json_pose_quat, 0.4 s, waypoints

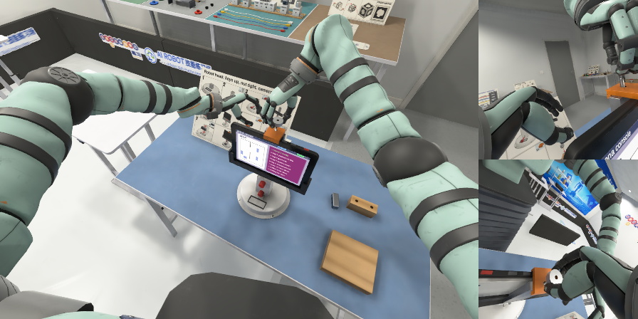R 515 -17 354, -3 0 -100, -50 86 1, 20, tips 14 23 104, 18 56 105, 4 55 104. L 599 49 287, -5 -70 -71, -79 47 -40, 32, tips 12 -17 104, 17 -61 105, 4 -61 105. Base. Camera 89 13 732, 61 10 -79, 16 -99 -1
{"right": {"position": [0.515, -0.017, 0.354], "rotation": [0.014, 0.260, -0.965, -0.001], "gripper": 0.020, "thumb": [0.014, 0.023, 0.104], "index": [0.018, 0.056, 0.105], "middle": [0.004, 0.055, 0.104]}, "left": {"position": [0.599, 0.049, 0.287], "rotation": [0.188, 0.396, -0.836, 0.331], "gripper": 0.032, "thumb": [0.012, -0.017, 0.104], "index": [0.017, -0.061, 0.105], "middle": [0.004, -0.061, 0.105]}, "base": [0.000, 0.000, 0.000]}

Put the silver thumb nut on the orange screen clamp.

{"right": {"position": [0.517, -0.017, 0.342], "gripper": 0.006, "thumb": [0.016, 0.041, 0.098], "index": [0.016, 0.043, 0.101], "middle": [0.004, 0.049, 0.102]}, "left": {"thumb": [0.013, -0.016, 0.104], "index": [0.017, -0.062, 0.104]}, "base": [0.000, 0.000, 0.001]}
